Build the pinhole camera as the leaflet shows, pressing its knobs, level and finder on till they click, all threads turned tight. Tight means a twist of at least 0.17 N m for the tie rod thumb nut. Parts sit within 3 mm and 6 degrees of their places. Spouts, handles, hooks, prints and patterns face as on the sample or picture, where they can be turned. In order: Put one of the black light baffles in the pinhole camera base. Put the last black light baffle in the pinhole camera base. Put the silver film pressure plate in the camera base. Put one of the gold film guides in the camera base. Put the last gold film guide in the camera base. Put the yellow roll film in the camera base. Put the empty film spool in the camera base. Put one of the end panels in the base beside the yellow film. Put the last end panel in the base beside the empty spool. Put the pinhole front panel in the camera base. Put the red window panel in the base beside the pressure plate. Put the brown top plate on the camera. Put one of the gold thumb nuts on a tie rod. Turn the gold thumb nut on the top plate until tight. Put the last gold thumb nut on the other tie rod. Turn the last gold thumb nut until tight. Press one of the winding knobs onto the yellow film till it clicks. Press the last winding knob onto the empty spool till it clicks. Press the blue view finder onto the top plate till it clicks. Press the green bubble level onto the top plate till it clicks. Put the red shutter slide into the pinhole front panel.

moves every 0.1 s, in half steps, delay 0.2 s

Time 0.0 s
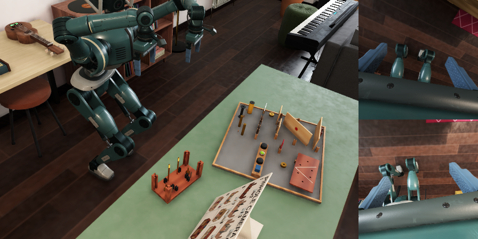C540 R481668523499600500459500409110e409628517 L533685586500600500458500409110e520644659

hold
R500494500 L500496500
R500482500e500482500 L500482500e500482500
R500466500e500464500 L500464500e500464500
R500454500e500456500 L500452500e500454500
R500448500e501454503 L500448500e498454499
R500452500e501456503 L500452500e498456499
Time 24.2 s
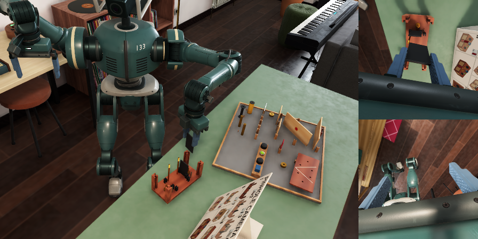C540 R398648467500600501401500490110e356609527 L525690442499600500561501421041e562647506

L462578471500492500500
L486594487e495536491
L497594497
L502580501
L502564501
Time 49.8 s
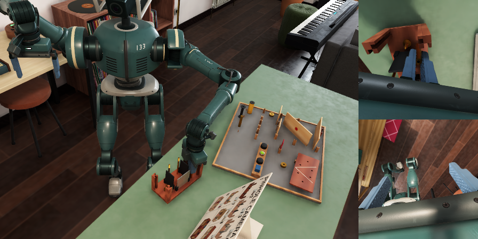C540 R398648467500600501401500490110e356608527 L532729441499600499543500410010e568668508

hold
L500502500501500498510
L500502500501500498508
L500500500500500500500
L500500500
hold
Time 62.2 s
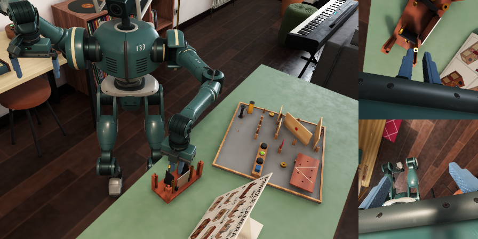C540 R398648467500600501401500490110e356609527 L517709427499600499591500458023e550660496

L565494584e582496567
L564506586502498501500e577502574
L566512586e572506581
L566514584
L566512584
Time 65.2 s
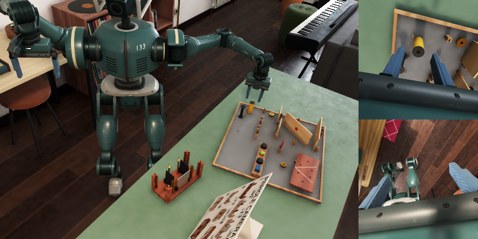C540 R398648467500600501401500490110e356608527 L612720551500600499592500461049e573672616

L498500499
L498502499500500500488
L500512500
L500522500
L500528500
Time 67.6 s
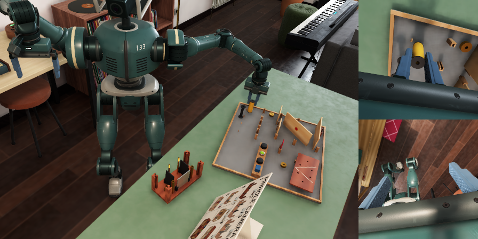C540 R398648467500600501401500490110e356608527 L612725551500600499592500461024e573673616

Re499500502 L470412459e517444481
L454430439500500500500e521436472
L442452426
L435478418
L432496415500502500500
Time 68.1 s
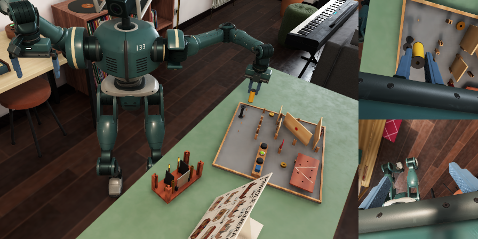C540 R398648467500600501401500490110e356609527 L605704542500600499592499461024e577662611

L431510412
L433514413
L432514415
L432514415
L432516415
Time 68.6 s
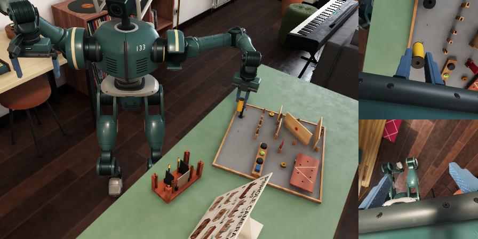C540 R398648467500600501401500490110e357609527 L587703519500600500592500460024e587661593

L432516415500502500500
L432514415e508518393
Re500494500 L432514415e499512393
L432516415
L433514413497502501500
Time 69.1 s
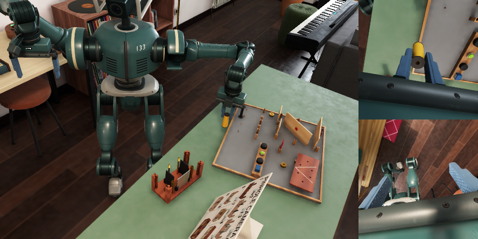C540 R398648467500600501401500490110e356608527 L568707496500600500591500460024e593666566

L432516415
L432514415
L432516415
L434518416500502500500
L438518422
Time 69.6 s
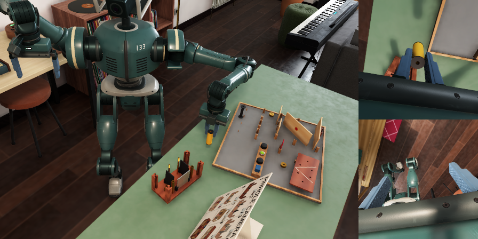C540 R398648467500600501401500490110e356608528 L549711473499600499591501459024e588669537

L443518428
L454520439
L465522455
L479522474498500499500
L490518487
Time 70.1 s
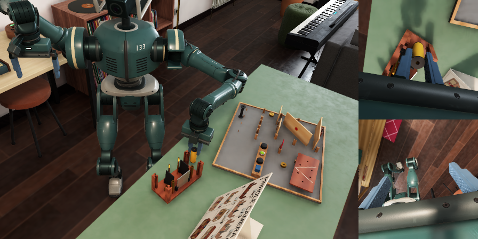C540 R398648467500600501401500490110e356608528 L533716452499600500591501458024e574672515

L498512495
hold
hold
hold
hold
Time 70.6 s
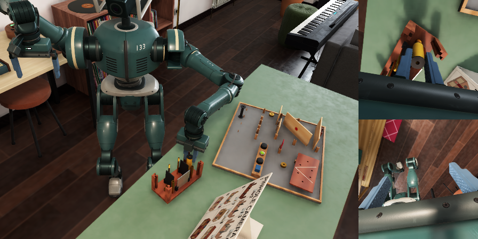C540 R398648467500600501401500490110e357608528 L530720448499600499591500458024e571674512

hold
L500502500
L500504500
L500508500
L500510500
L500512500
L500512500
L500512500
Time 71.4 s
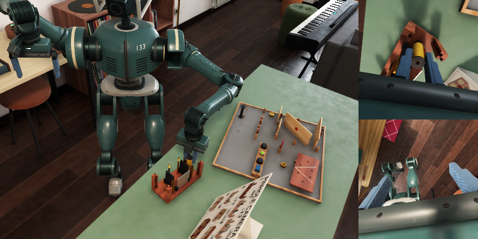C540 R398648467500600501401500490110e356608527 L530721448499600499591500458024e571675512

L500512500
L500512500
L500510500
L500510500
L500510500
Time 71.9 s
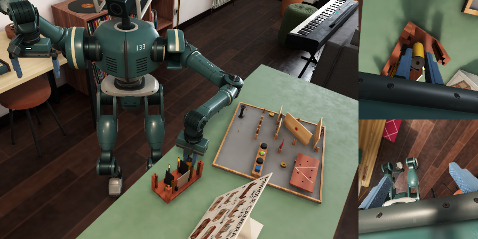C540 R398648467500600501401500490110e356608527 L530725448499600499591500458024e571676512

L500508500
hold
L500502500
hold
L500502500502500501510
L500502500502500501507
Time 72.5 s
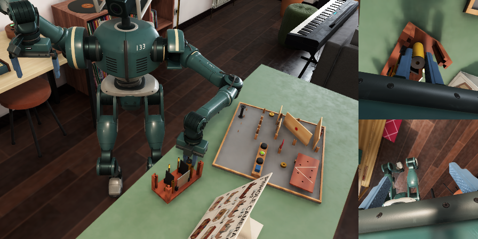C540 R398648467500600501401500490110e356608527 L530726448499600499591500458024e571677512

hold
hold
hold
hold
L500488500
L500470500
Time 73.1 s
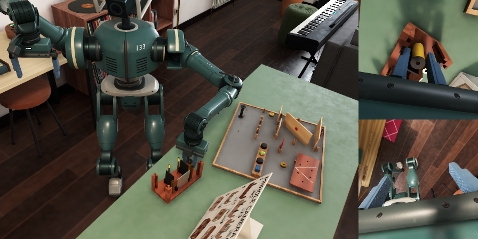C540 R398648467500600501401500490110e356608527 L530727448499600500591501458031e571677512

L500448500
L503432503
L518432525
L537444550500502500519
L553466570
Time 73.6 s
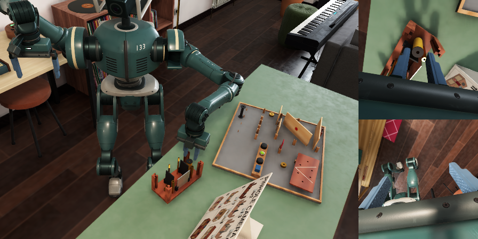C540 R398648467500600501401500490110e356608527 L531714449499600500591501458031e571673511

L559488581500502500500
L562504585500504500500
L562508585
L563508583502504501500
L563508583503506499500
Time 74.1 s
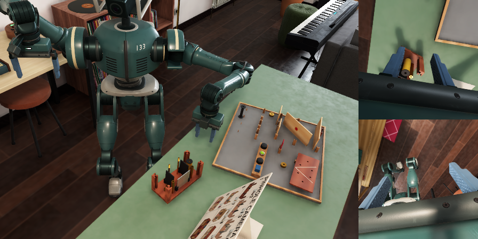C540 R398648467500600501401500490110e356608527 L546709469499600499590500456050e584670530

L563510583
L563510583500504500500
L562508585500504500500
L562508585500504500500
L562508585500504500500
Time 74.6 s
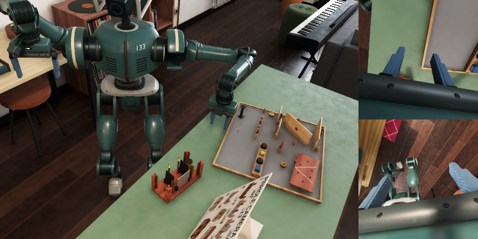C540 R398648467500600501401500490110e356608527 L563712492500600499588500452050e593667558

L562508585502504501500e485480609
L562508585502504501500e476484598
L563508583500504500500e469486593
L563508583500504500500
L561508582500504500500
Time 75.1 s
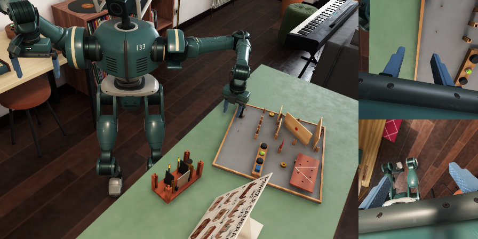C540 R398648467500600501401500490110e356608527 L580714515499600499586500449050e589661588

L558510579
L551510569500502500500
L539514556
L530518543
L518520525e490504513
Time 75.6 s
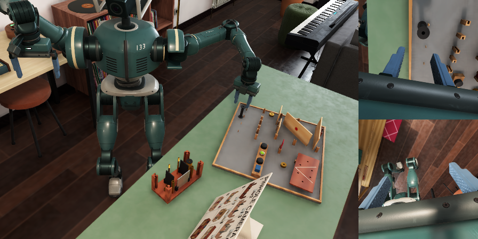C540 R398648467500600501401500490110e356608527 L595717535499600498584500446050e579658608

L507518509e498510506
L503512499e501502498
Le502496494
hold
hold
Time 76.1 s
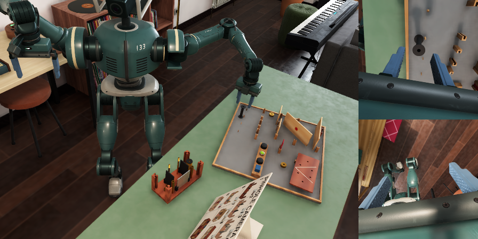C540 R398648467500600501401500490110e356608527 L598721540499600499584500446050e576658612

L498508499500500500488
L498516499
L500524500
L500526500
L500520500
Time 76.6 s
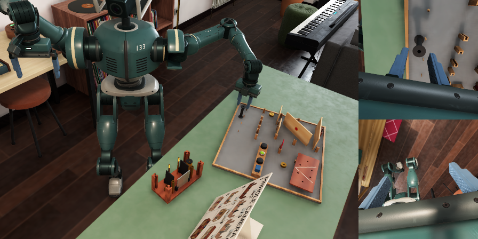C540 R398648467500600501401500490110e357608528 L598723540499600499584500446038e576658612

L500512500
L500506500
hold
hold
L500500500501500498463
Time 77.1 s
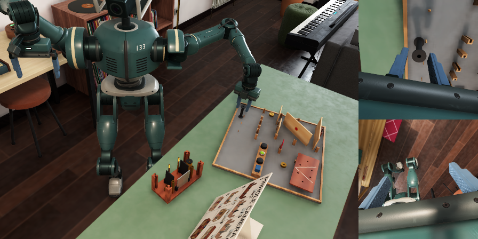C540 R398648467500600501401500490110e357608528 L598727540499600499584500446038e577658611

hold
hold
hold
hold
hold
hold
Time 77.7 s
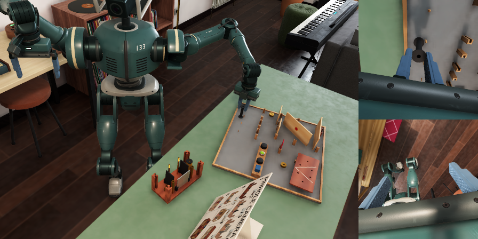C540 R398648467500600501401500490110e357608528 L598727540500600499584499446023e577657611

hold
L500486500
L498468499e498504506
Re497502497 L492450492e499506502
L485440479499502502500
L464450452
L443466428500506500500
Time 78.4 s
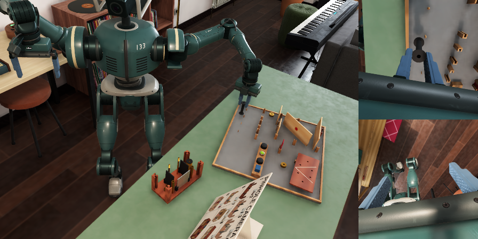C540 R398648468500600501401500490110e356608527 L597719538500600499584499446023e577658612

L434478416500510500500
L434480414500510500500
L434480414500512500500
L434480416500514500500
L434480416500514500500
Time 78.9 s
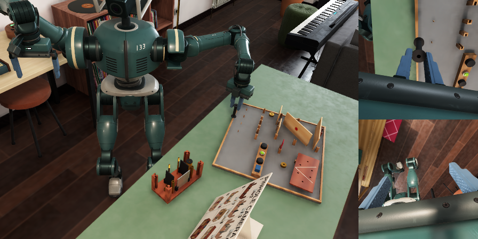C540 R398648467500600501401500490110e356609527 L581711519500600499580500440023e586659597

L434480416500512500500
L434480416499512502500
L434480416497514501500
L434480416498514499500e493514382
L434480416500514500500e484506385
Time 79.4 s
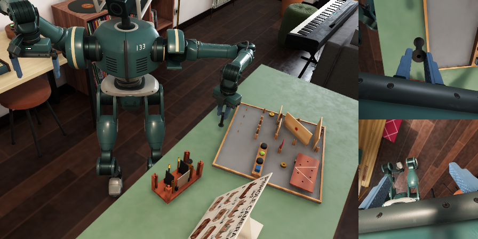C540 R398648467500600501401500490110e356609527 L563705496499600499572500431023e593665567

L434480416500514500500
L434480416500512500500
L433480417500512500500e459492398
Re501500498 L433480417497514501500e452476408
L434478416497514501500e448466417
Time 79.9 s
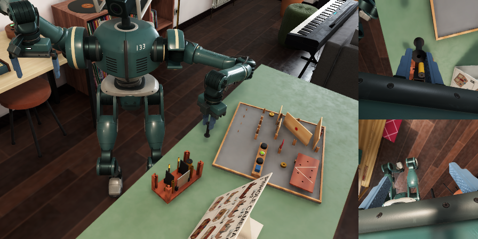C540 R398648467500600501401500490110e356609527 L545699473499600500563500422023e587667535

L434478416498514499500e440462420
L433480417500514500500e432458424
L435480418499514502500e426466428
L435478416497512501500e418474431
L435480416498512499500
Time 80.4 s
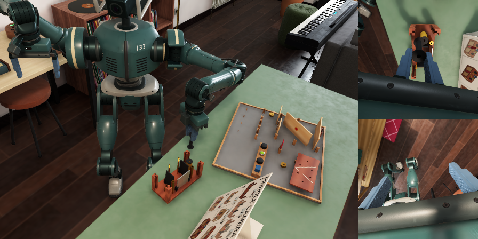C540 R398648467500600501401500490110e356609527 L527693450499600500552501415023e571659512

L434482416498512499500
L437494419497510501500
L454534439
L474576463498502499500
L492596483500502500500
